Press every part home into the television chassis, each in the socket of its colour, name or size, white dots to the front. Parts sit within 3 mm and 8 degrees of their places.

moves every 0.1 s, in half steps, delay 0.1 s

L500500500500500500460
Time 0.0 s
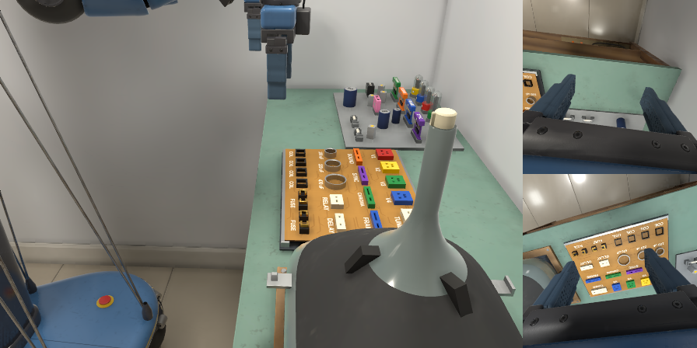C530 R505561433500600500514500599094e430517412 L496568530500600500514500599094e422533511

R496502492 L500500504500498500460
R488506482 L500502512500494500460
R477512462500502500500 L498506524500486500460
R461520441500504500500 L497508538500480500463
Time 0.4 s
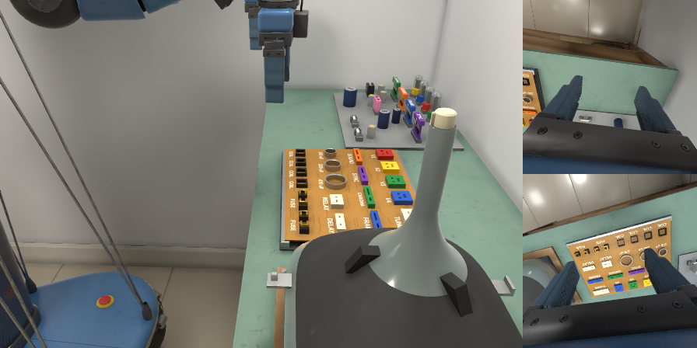C530 R504562431500600500514500599094e429518411 L496568532500600500510500599068e422533511

R449524425500504500500 L497508548500474500500
R441524415500504500500 L495506558500468500500
R435524413500504500500 L495504562500466498500
R431524415500504500500 L495502564502466498500
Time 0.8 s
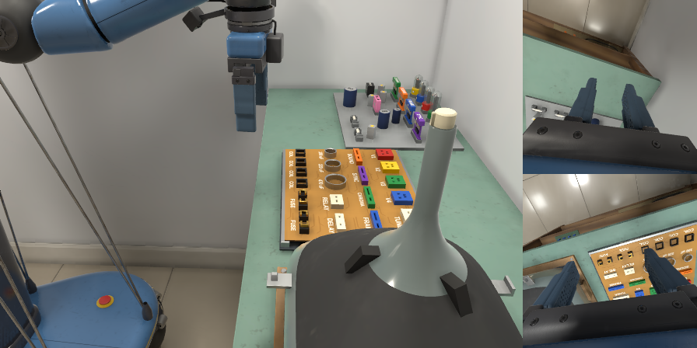C530 R492567414500600500517500599094e417527403 L495570544500600499489501599038e423532515

R429522417498504500500 L493498560502468500500
R427520419498504502500 L493496552500470500500
R425520421500506502500 L495494540500478500500
R423520423500506500500 L496494528500486500500
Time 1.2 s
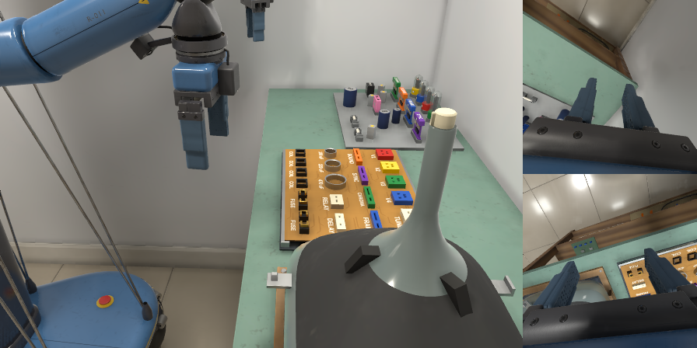C530 R476572395500600500520500598094e402535395 L494570556500600500466500594038e424530521

R419518425498504500500 L498496514500492500500
R415516427498504502500 L498498504
R413514429500506502500
R413512433500506500500
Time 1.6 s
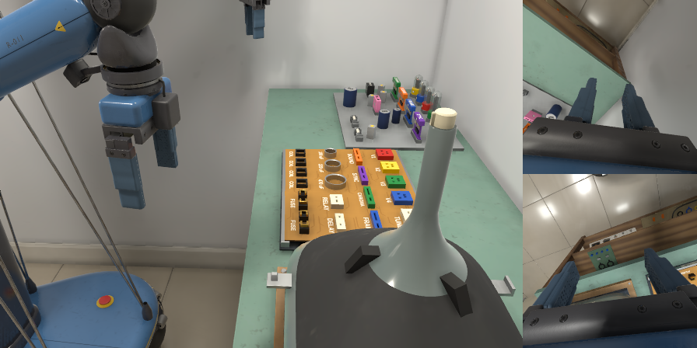C530 R461575381500600500524500597094e385540392 L494569559500600499461501592038e425529522

R415510439498504500500
R421508447498504500500
R437506459
R456502473500502502500
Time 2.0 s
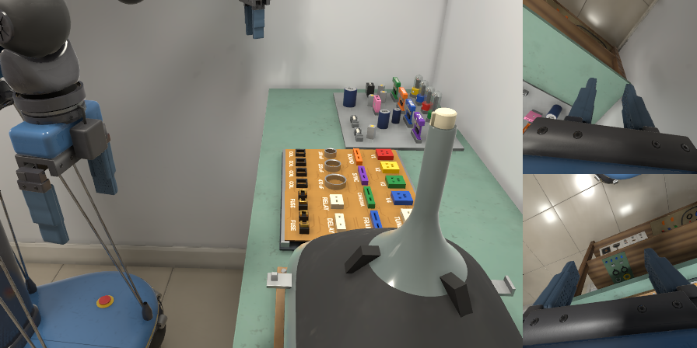C530 R442578367501600500527499596094e370541395 L494569559500600500461500592038e425529522

R478500486
R494500494
hold
hold
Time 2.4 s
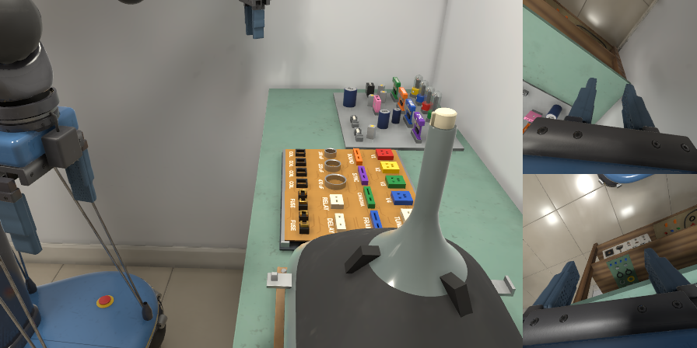C530 R436578364500600501528499596094e366541396 L494569559500600500461500592038e425529522

hold
B502502497
B507507489
B514514479
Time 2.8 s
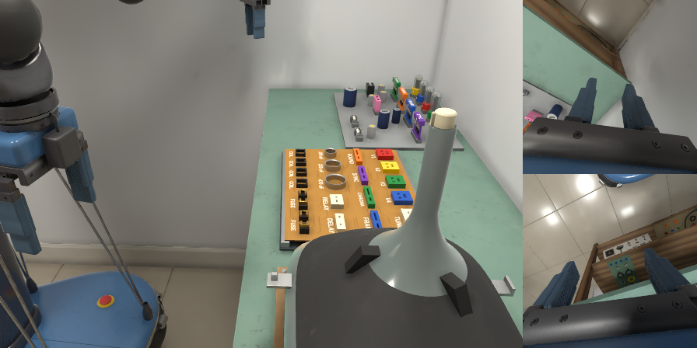C530 R436578363500600501529500596094e367541396 L495569558500600500462500593038e425529522

B520521469
B526526460
B531531453
R502500502 B535534448
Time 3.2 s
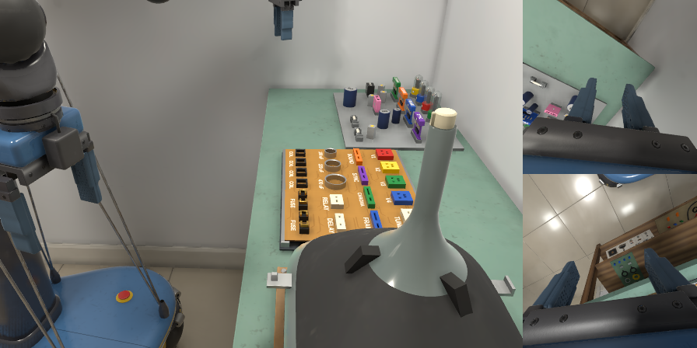C530 R437578364500600500539500592094e371541403 L516569551500600500472500596038e441529523

B537535445
B537535444
B536534445
B534532448
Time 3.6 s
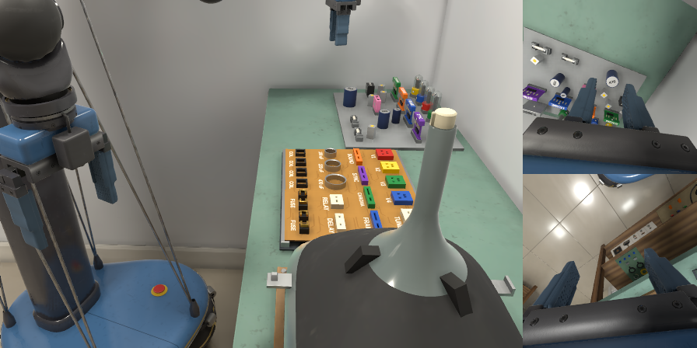C530 R440578365500600500553500585094e381541414 L550569536500600500488500599038e470529521

B530529453
B525525461
B520520469
B514514479
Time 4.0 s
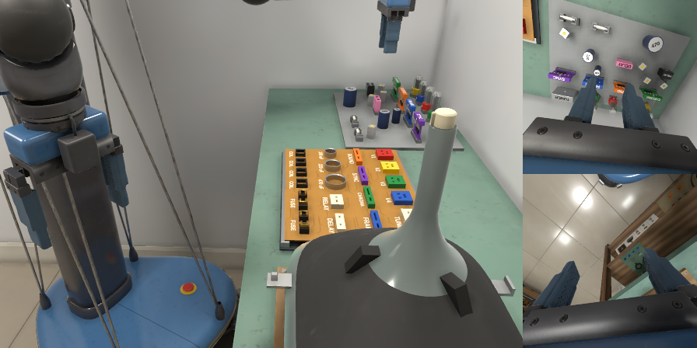C530 R443578364500600500564500576094e391541422 L575570519500600500502500600038e495529514

B506507489
hold
hold
hold
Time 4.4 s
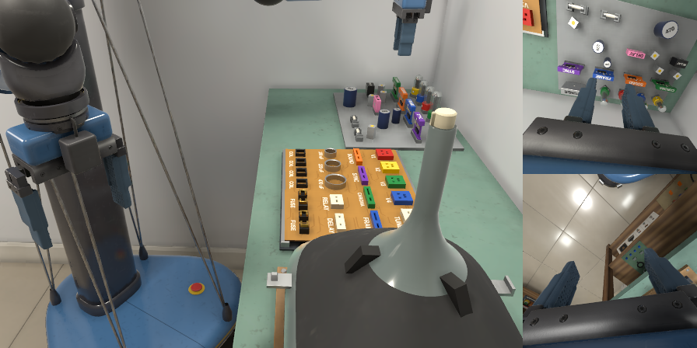C530 R443578364500600500567500575094e394541424 L580570515500600500505500600038e501529512

hold
hold
hold
hold
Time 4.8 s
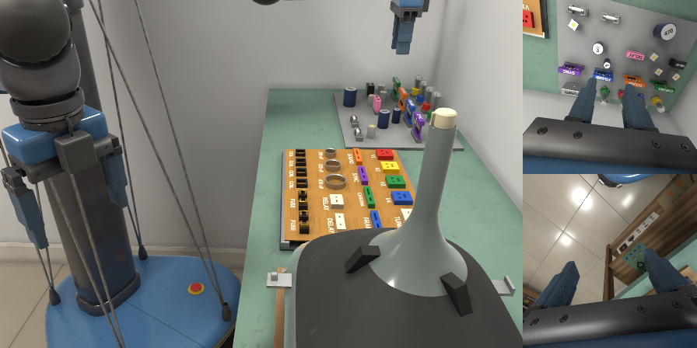C530 R443578364500600500567500575094e394541423 L579569515500600500505500600038e501529512

hold
hold
hold
R500506500 L500506500
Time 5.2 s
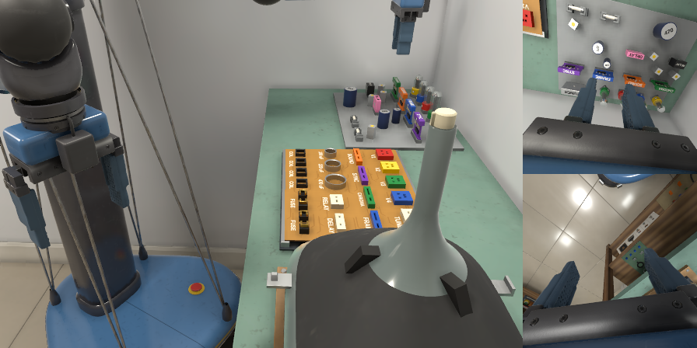C530 R443578364500600500567500575094e394541424 L579569515500600500505500600038e501529512

R500520500e500518500 L500520500e500518500
R500534500e500536500 L500536500e500536500
R500544500e500544500 L500544500e500544500
R500544500e500542500 L500544500e500542500
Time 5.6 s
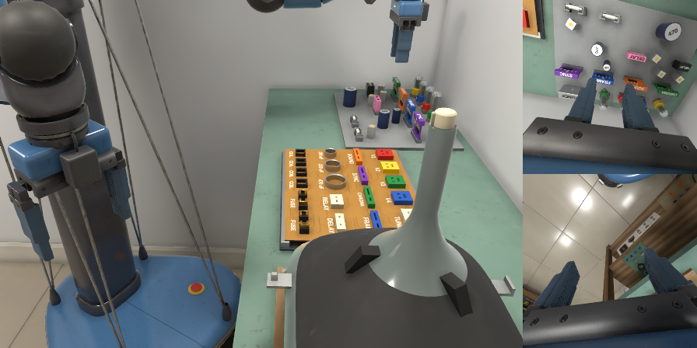C530 R443583364500600501567500575094e394545424 L579574515500600500505500600038e501533512

R500538500e500542500 L500538500e500540500
R500524500e501534497 L500524500e502534499
L500508500
R500500500
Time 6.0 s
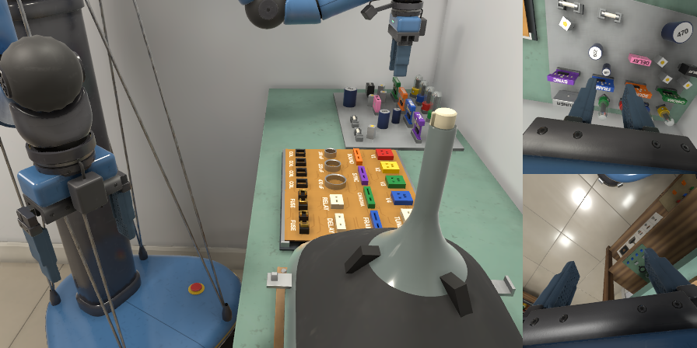C530 R443591364500600500567500575094e394553424 L579582515500600500505500600038e501542512

hold
hold
hold
L503490503
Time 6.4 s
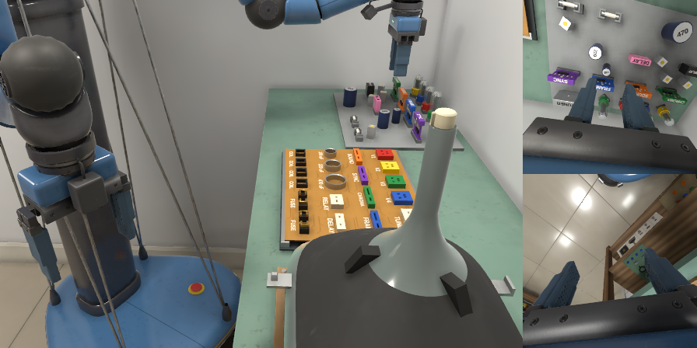C530 R443591364500600500567500575094e394554423 L579582515500600500505500600038e501542512

L509482511501500497500
L529482529500500491500
L546488547500502485500
L561500562499502478500
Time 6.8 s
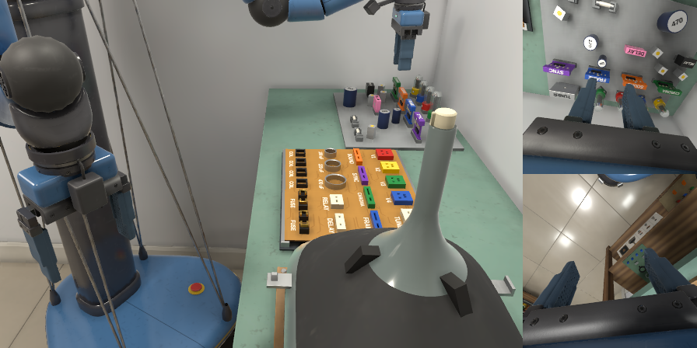C530 R443591364500600500567500575094e394554423 L583579520505600500505500600038e503541513

L572514570498502472500
L574522574497502470500
L570528571498502472500
L561534560499502478500
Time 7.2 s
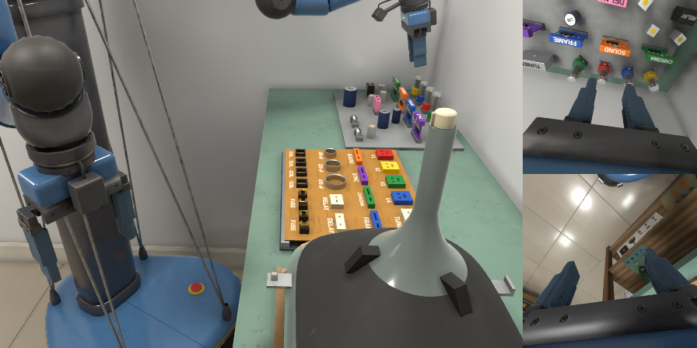C530 R443591364500600500567500575094e394554423 L599582535524597498507501600038e507538520

L548538546499500483500
L529534531501500488500
L513526514
L503514503501500497500
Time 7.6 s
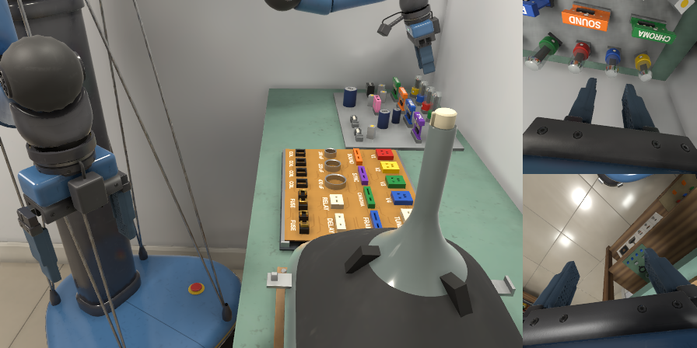C530 R443591364500600500567500575094e394554423 L607589543533594497507500600038e510535525

L500504500
hold
hold
L502514499
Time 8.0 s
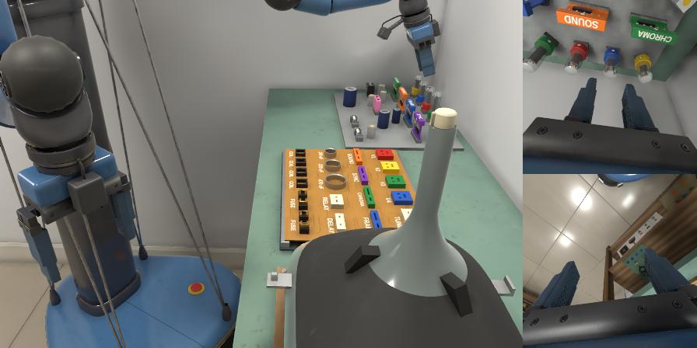C530 R443591364500600500567500575094e394554423 L608591544534594497507500600038e510534525

L503528497500502500500
L503540497
L502546499
L500550500
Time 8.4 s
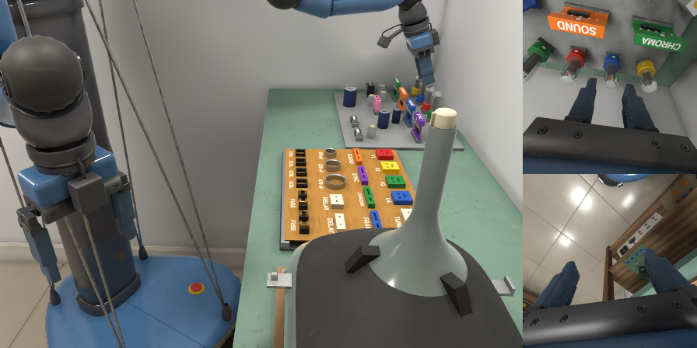C530 R443591364500600500567500575094e394554423 L608598543534594497508500600038e511534525

L500548500
L500542500
L500532500
L498518501
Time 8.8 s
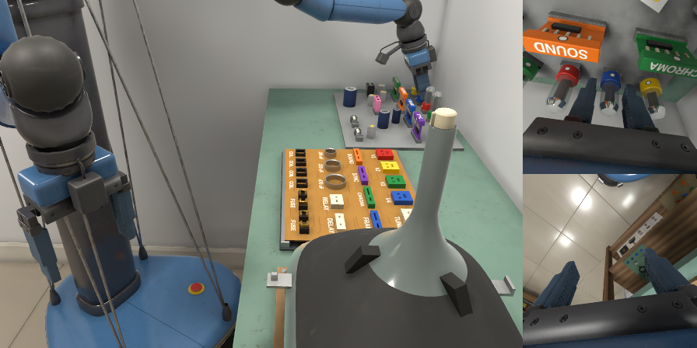C530 R443591364500600500567500575094e394554423 L608608543534594497508500600038e514532525

hold
hold
L500498500500500500461
hold
hold
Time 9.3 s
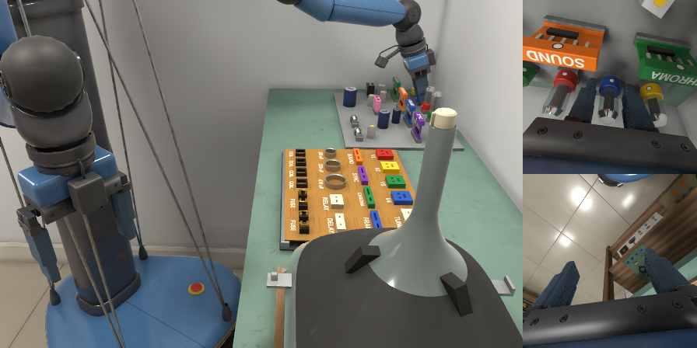C530 R443591364500600500567500575094e394554423 L608610544534594497508500600038e514531526

hold
hold
hold
L500496500
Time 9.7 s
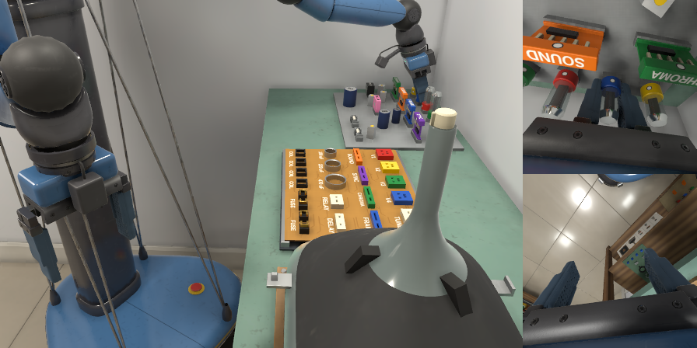C530 R443591364500600500567500575094e394554423 L608610543534594497508500600025e514531526

L500488500
L499476498
L498456496
L496440491
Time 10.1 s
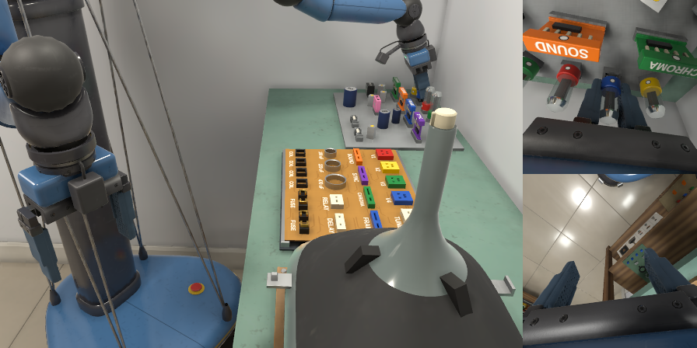C530 R443591364500600500567500575094e394554423 L608606543534594497508500600025e513532525

L488424475
L482418456
L474430435
L469446418
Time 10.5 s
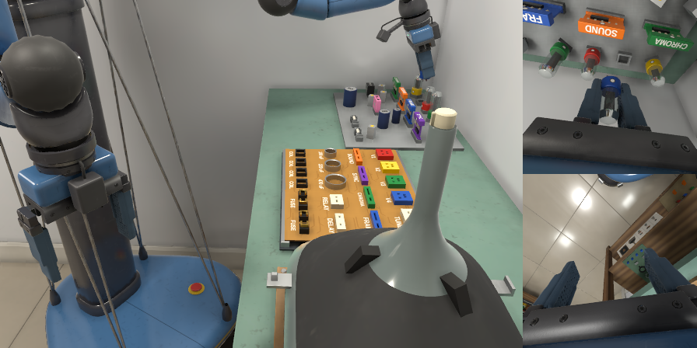C530 R443591364500600500567500575094e394554423 L605589536534594497508500600025e508537522

L466466406
L464482402498498501500
L461496401
L461502401
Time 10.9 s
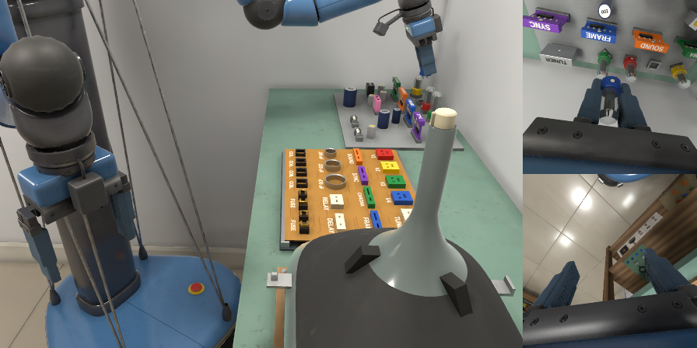C530 R443591364500600500567500575094e394554423 L598583516534594497507500600025e500542514

L461508401
L461510401500500500500
L461512401
L461512401
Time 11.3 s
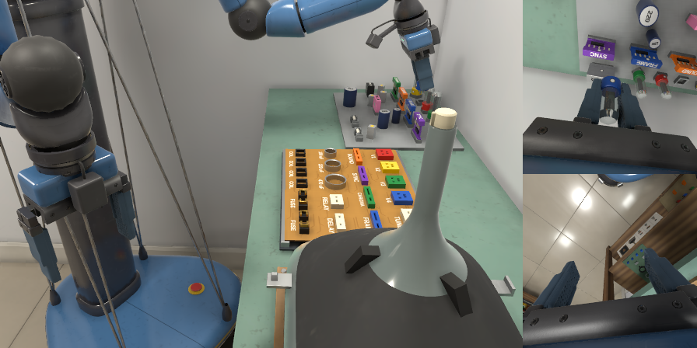C530 R443591364500600500567500575094e394554423 L589584494534594498507500600025e492546506

L464512402
L462514403
L462512403498498501500
L462514403
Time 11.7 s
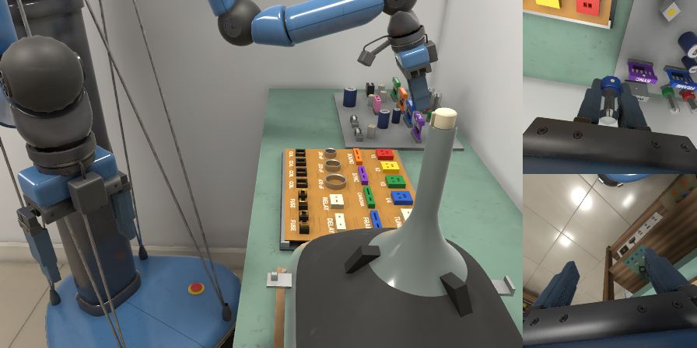C530 R443591364500600500567500575094e394554423 L581587472534594498507500600025e487548500

L462516403
L462516403
L464516402500500500500
L464518402
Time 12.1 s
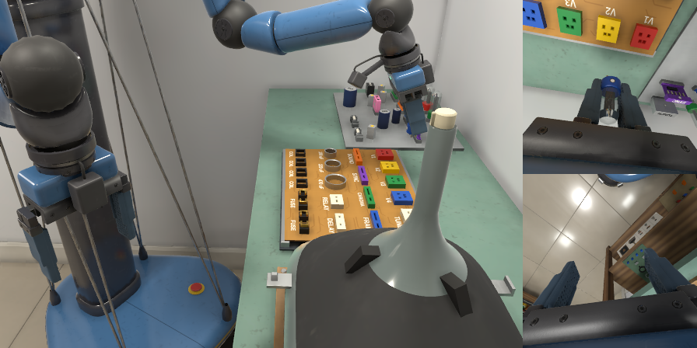C530 R443591364500600500567500575094e394554423 L573591454534594498506500600025e485548494

L462522403
L462526407
L469530418
L473534431
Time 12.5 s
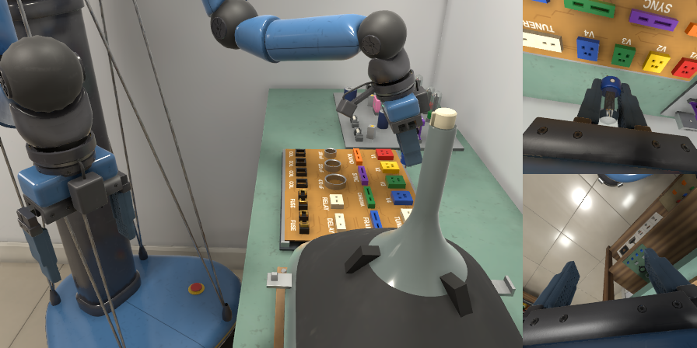C530 R443591364500600500567500575094e394554423 L564596430534594498506500600025e485546485

L483530457
L492526484
L498514496
hold
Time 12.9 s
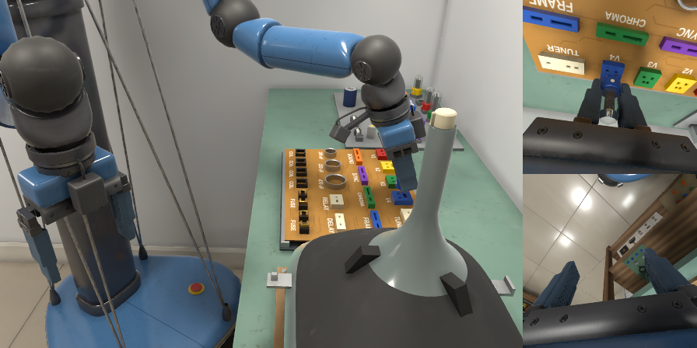C530 R443591364500600500567500575094e394554423 L561602422534594498506500600025e485544480

hold
hold
L500502500500498500500
L500506500500496500500
L498508501
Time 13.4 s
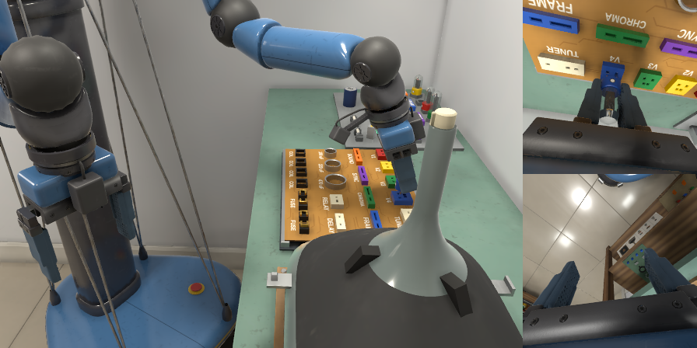C530 R443591364500600500567500575094e394554423 L561603422534594498505500600025e485544480

L497512503
L495518504
L492524506500500500500
L489534509
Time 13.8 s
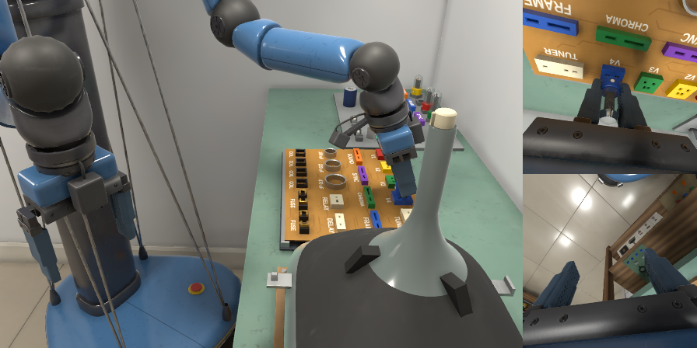C530 R443591364500600500567500575094e394554423 L561605422535594498504500600025e485544480

L487542510
L486542513
hold
L486534513
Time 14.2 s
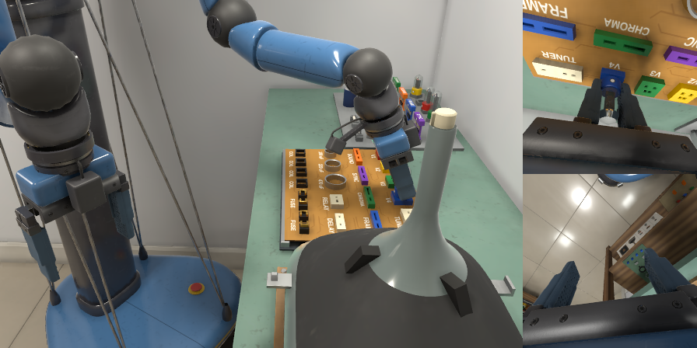C530 R442591364500600500567500575094e394554424 L561607422538592496505502600025e484545481

hold
L487532510
L491520509
L495510504
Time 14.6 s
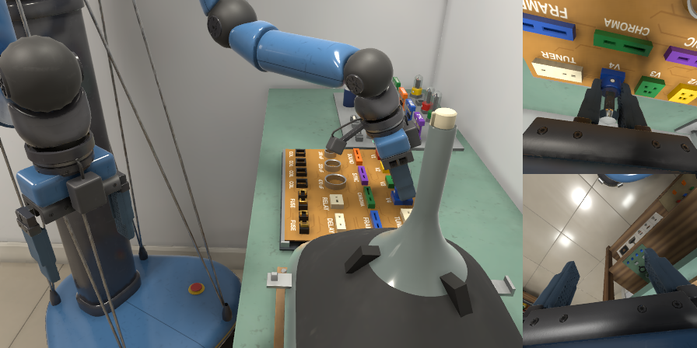C530 R442591364500600500567500575094e394554424 L561607422538593496505502600025e484544481

L497502503
L496496502
hold
hold
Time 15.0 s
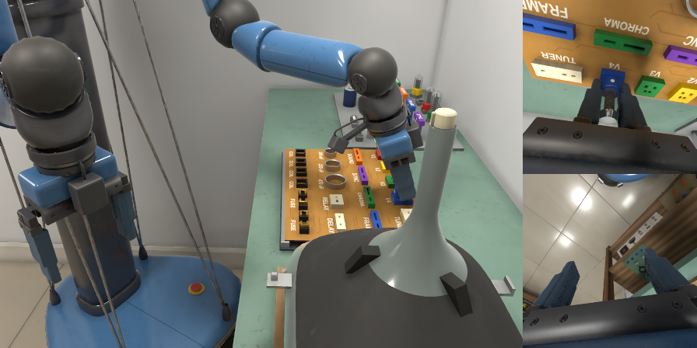C530 R443591364500600500567500575094e394554423 L561607422535594498505501600025e485544481

L496496502501498502511
hold
hold
hold
L500496500
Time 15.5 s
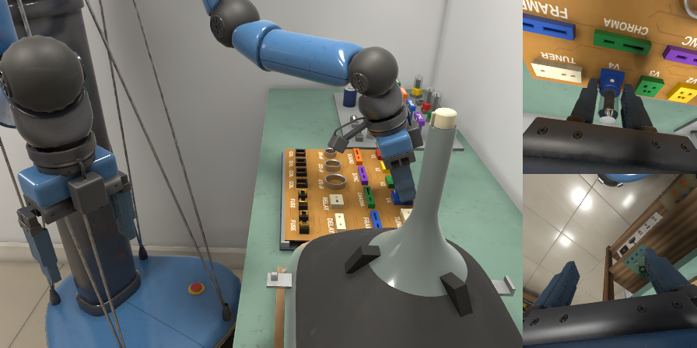C530 R443591364500600500567500575094e394554423 L561607422535594498505500600036e485544481

L502486499
L500472500
L500448500
L499430503
